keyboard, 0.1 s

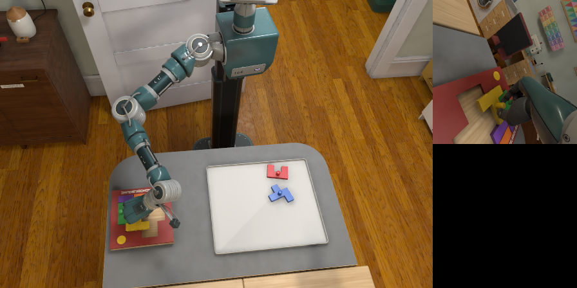R -254 1203 449, -22 94 27, -85 -5 -53, 4, tips 15 31 124, 16 57 126, 7 44 69, -10 40 61, -21 40 55. Base. Camera 1260, 2 85 53, 100 -3 0

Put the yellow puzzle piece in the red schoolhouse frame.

> a1 f2 x4
